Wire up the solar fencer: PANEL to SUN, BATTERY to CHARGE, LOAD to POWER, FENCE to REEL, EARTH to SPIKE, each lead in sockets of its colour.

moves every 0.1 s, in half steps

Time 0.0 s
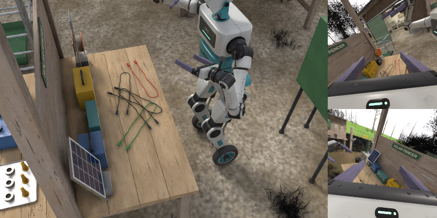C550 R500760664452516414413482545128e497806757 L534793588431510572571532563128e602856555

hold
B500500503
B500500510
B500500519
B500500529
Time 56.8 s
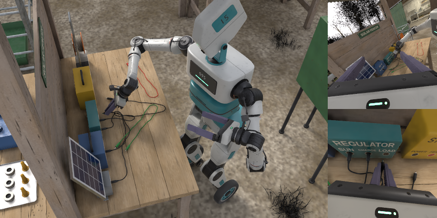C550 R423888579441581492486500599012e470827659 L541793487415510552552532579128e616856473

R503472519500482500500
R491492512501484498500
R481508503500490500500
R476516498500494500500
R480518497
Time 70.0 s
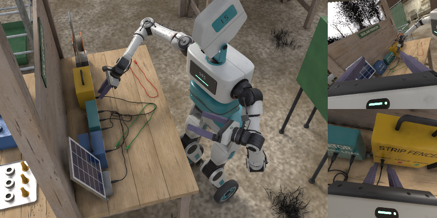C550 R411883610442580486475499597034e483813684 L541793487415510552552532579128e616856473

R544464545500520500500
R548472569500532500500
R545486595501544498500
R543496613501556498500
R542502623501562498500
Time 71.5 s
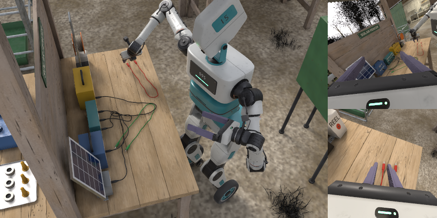C550 R445886691472581551588501547034e511794701 L541793487415510552552532579128e616856473

R508518523
R504508509
R501502502
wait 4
R498500499
hold
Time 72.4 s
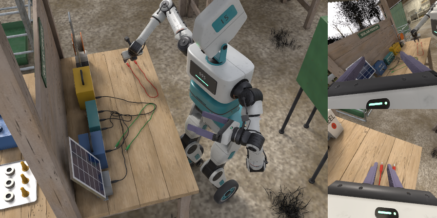C550 R446887693472581551588500547034e512793702 L541793487415510552552532579128e616856473

hold
hold
R501506498
R501514498501500498496
R498522499
R498528499502500501493
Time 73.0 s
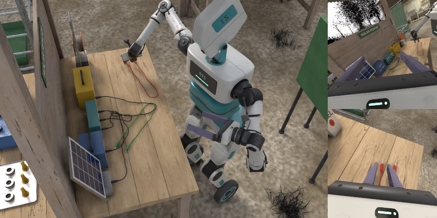C550 R445891693473581552588500547034e510794701 L541793487415510552552532579128e616856473

R500532500
R499532502
R500524500
R500516500
hold
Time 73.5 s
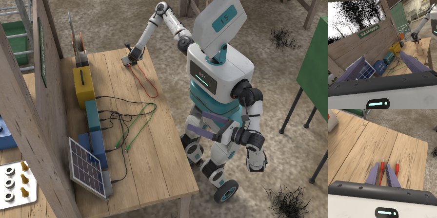C550 R445897693472581552588500547027e506796700 L541793487415510552552532579128e616856473

R500502500
R500500500500502500473
hold
hold
hold
hold
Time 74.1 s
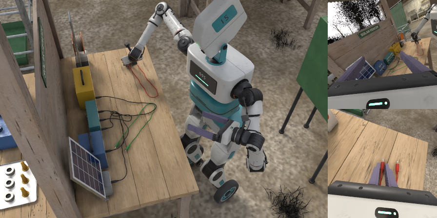C550 R445897693473581553588500547012e506797700 L541793487415510552552532579128e616856473

hold
hold
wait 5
R499490498
R496478493500498500500
R491464481500496500500
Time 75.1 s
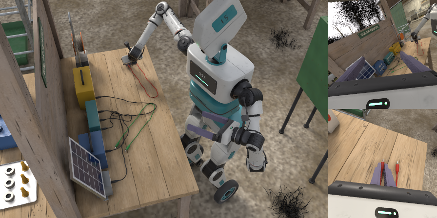C550 R445895692472581552588500547011e507796700 L541793487415510552552532579128e616856473

R485454469501490498500e509504504
R474454450501478498500
R464460434500464500500
R457474418500450500500
R452488409499442502500
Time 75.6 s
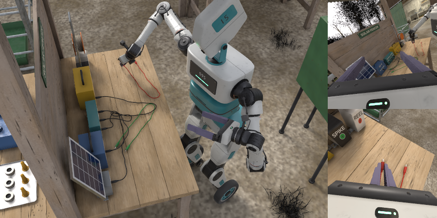C550 R437884677460581543573499569011e507797700 L541793487415510552552532579128e616856473

R449494404499438502500
R451496402500436500500
R452494400500434500500
R454494401498436499500
R456494401498436499500
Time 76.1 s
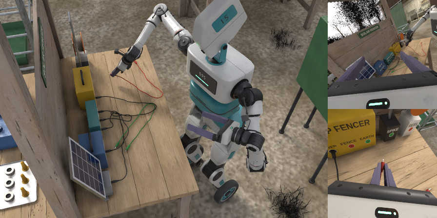C550 R424883650443581513521499598011e502799698 L541793487415510552552532579128e616856473

R457496404499438502500
R457502414499446502500
R454510430498458499500
R457518451498472499500
R465522470499484502500
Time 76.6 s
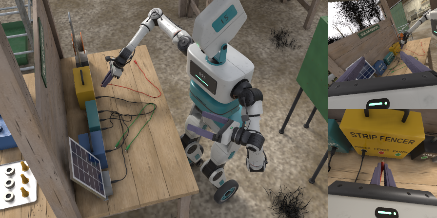C550 R412884629443581487476500597011e495804694 L541793487415510552552532579128e616856473

R473520485
R483514493
R492506498
hold
hold
hold
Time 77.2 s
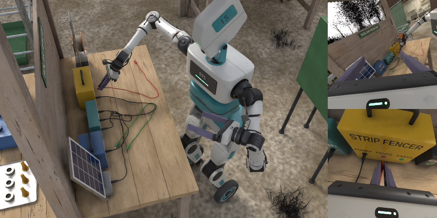C550 R407888627442580485474499597011e491807691 L541793487415510552552532579128e616856473

R498500499501500498500
R494500498
R492500498
R492500498
R491500496
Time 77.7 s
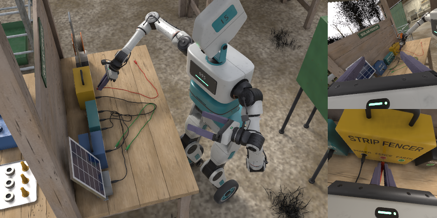C550 R406888627443581485474499597011e491808691 L541793487415510552552532579128e616856473

R490500497
R490498497
R490498497
R488498497499500502500
R488496497
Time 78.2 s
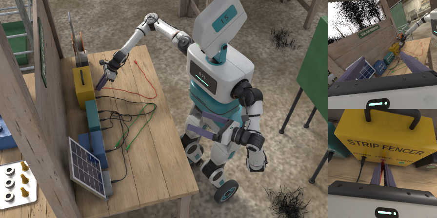C550 R404888626443581485474499596011e489809690 L541793487415510552552532579128e616856473

R486496496
R486496496499500504500
R485494496
R481494495
R479494494
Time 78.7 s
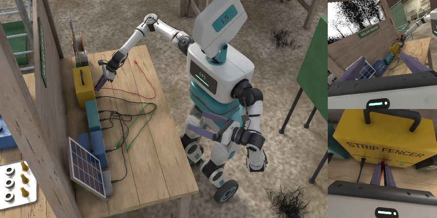C550 R402888626444581485474499596011e488810689 L541793487415510552552532579128e616856473

R481494495
R481494495498498506500
hold
hold
R488496497498500506500
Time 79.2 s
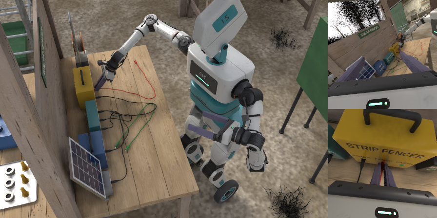C550 R402888626444582485474499596011e488810688 L541793487415510552552532579128e616856473

R496498499499500504500
R498500499499500502500
R500500500498500499523
hold
R500500500
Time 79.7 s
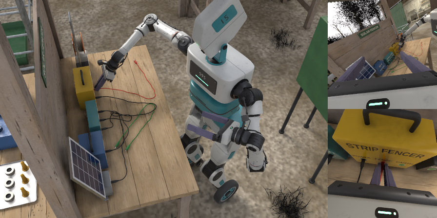C550 R402888626444581485474500596011e488810689 L541793487415510552552532579128e616856473

hold
hold
hold
hold
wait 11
Re500502500
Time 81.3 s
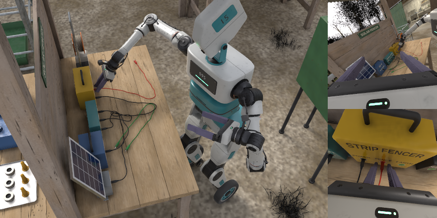C550 R402888626444581485474500596034e488810689 L541793487415510552552532579128e616856473

Re500502500
Re500500500
Re500500500
Re501500498
Re501500498
Re501500498
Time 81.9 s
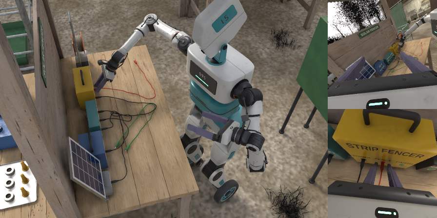C550 R402887626444581485474500596034e488810689 L541793487415510552552532579128e616856473

Re501502498
Re501502498
Re501500498
Re500500500
Re500500500
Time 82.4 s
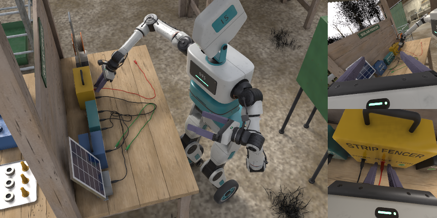C550 R402888626444581485474500596034e488810689 L541793487415510552552532579128e616856473

Re500500500
Re500500500
Re500500500
Re500500500
Re500500500
Re500500500
Re500500500
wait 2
R508492502
R515484504
R528472512502504501500
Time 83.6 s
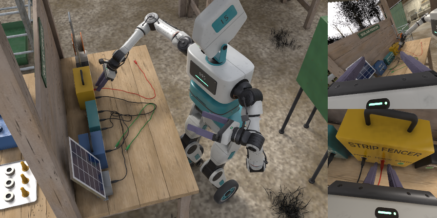C550 R404885626444581485474500597034e490809690 L541793487415510552552532579128e616856473

R540464521500508500500
R551464540500518500500
R561472560500530500500
R563486581500546500500
R565498598500556500500
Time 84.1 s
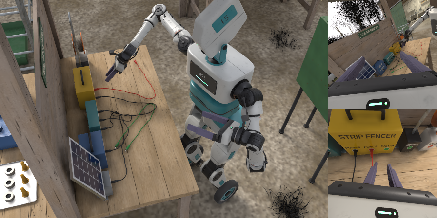C550 R420878642441581502503500600034e501799697 L541793487415510552552532579128e616856473

R566504609500562500500
R568504611501566498500
R570504610501566498500e534484511
R570506610501566498500
R570504610500566500500
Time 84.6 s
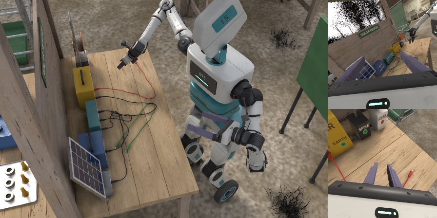C550 R439879672453581535560500580034e512791701 L541793487415510552552532579128e616856473

R573506606502564499500
R569512599502556499500
R563522591501546498500
R551528573500530500500
R540530554500518500500
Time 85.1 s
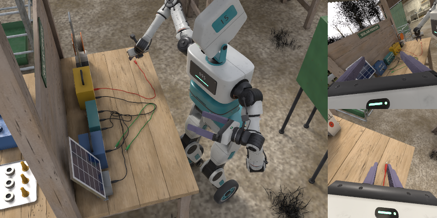C550 R456884696471581552587500549034e520786702 L541793487415510552552532579128e616856473

R524524535
R513518520
hold
R501502502
R500500500
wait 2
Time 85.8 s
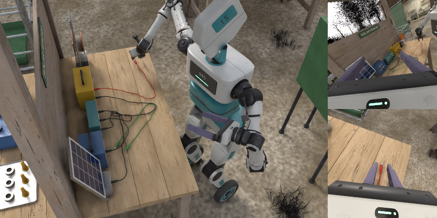C550 R458887700472581552588500547034e521785702 L541793487415510552552532579128e616856473

R500506500
R498512499500500500496
R498522499
R498528499500500500493
R499532498
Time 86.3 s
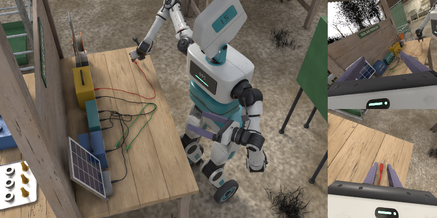C550 R458892700473581552588499547028e518787702 L541793487415510552552532579128e616856473

R499530498
R498524499
R498516499
R500508500
hold
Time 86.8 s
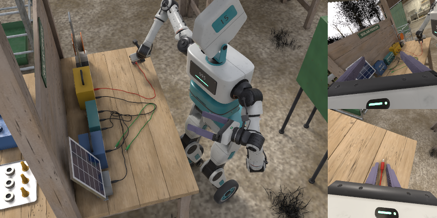C550 R458897700472581552588500547027e515789701 L541793487415510552552532579128e616856473

hold
R500500500500500500473
hold
hold
hold
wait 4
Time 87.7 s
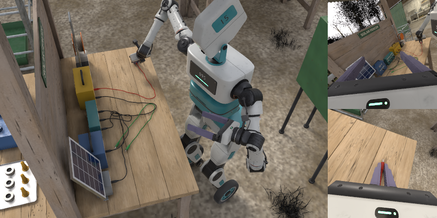C550 R458897700472581552588500547011e515789701 L541793487415510552552532579128e616856473

R496490501
R491478502
R481464503500496500500e518494503
R466452503500490500500e524492504
R447452507500478500500
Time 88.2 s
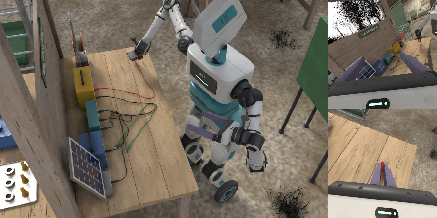C550 R453890700471581551586499550011e518788702 L541793487415510552552532579128e616856473

R430460508500464500500
R415476509502452501500
R405488506501442502500
R400494502499436502500
R406494504498436499500
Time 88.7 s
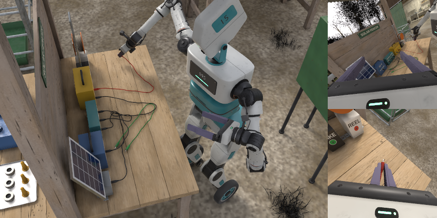C550 R430884702451581533555499584011e520785702 L541793487415510552552532579128e616856473

R420496504500446500500
R435496502499456502500
R444496500499460502500
R446496500500464500500
R450496503502468501500e474516495
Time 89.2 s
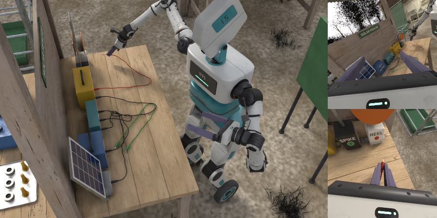C550 R412883703442581510516500599011e512784699 L541793487415510552552532579128e616856473

R453496504501468502500e486538507
R456498503499468502500
R449504499500466500500
R437510496501464498500
R434516493502468501500
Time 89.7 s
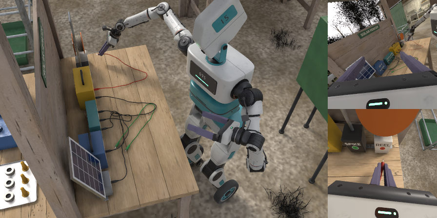C550 R397883703442581491485500599011e505800700 L541793487415510552552532579128e616856473

R444520493501478502500
R460520496502490501500
R476514496502496501500
R488510499
R496504501
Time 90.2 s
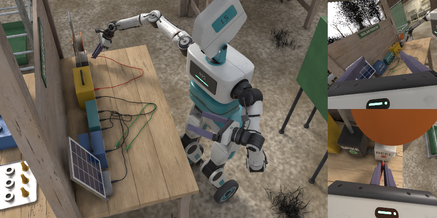C550 R387887701443581485474499597011e494807694 L541793487415510552552532579128e616856473

hold
hold
hold
R498500499
R494500498
R492500498
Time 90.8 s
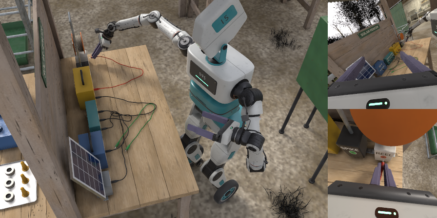C550 R387888701443581485474499597011e494808693 L541793487415510552552532579128e616856473

R492500498500502500500
R490500497
R490500497
R490500497
R490498497
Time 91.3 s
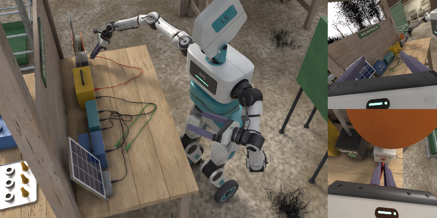C550 R385888701443581485475500597011e492809692 L541793487415510552552532579128e616856473

R488498497499500502500
R486498496
R485498496
R485498494499502504500
R483498493
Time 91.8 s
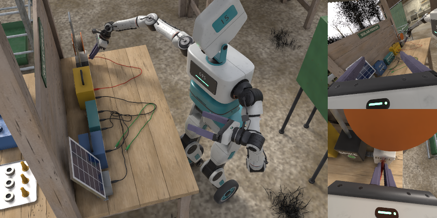C550 R383888700443581485475500597011e490810690 L541793487415510552552532579128e616856473

R481498493
R477498492
R477498492
hold
R481498493
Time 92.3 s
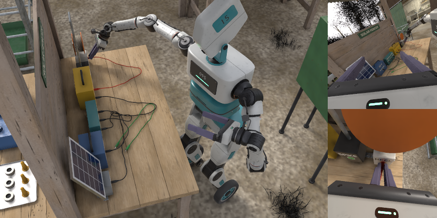C550 R382888700444581485474500597011e488811689 L541793487415510552552532579128e616856473

hold
hold
R488498497
R494500498499500504500
R498500499499500502500
R500500500500500500523
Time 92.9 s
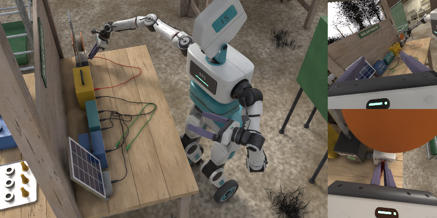C550 R382888700443581485474500597011e489810689 L541793487415510552552532579128e616856473

hold
R500500500
hold
hold
hold
hold
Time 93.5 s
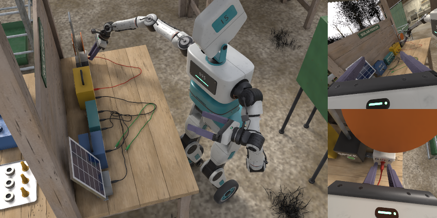C550 R382888700443581485474500597034e489810689 L541793487415510552552532579128e616856473

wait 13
Re500502500
Re500502500
Re500500500
Re500500500
Re500500500
Re500500500
Re500500500
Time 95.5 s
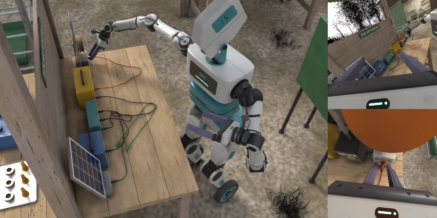C550 R382888700443581485474500597034e489810689 L541793487415510552552532579128e616856472

Re500500500
Re516550508
Re518564509
Re521578508
Re523594506
Re524610502
Re524612502
Re523594506
Re521576508
Re521572508
Re521572508
Re521572508
Re521572508
Re521572508
Re521572508
Re521572508
Re521572508
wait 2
R506492502
R514484504
R526472503
R538464498
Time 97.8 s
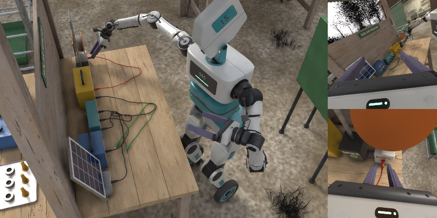C550 R386883700443581485474499597034e493808693 L541793487415510552552532579128e616856472

R543462478499496502500
R543470454499492502500
R540484426500490500500
R534492402498488499500
R532498388498486499500
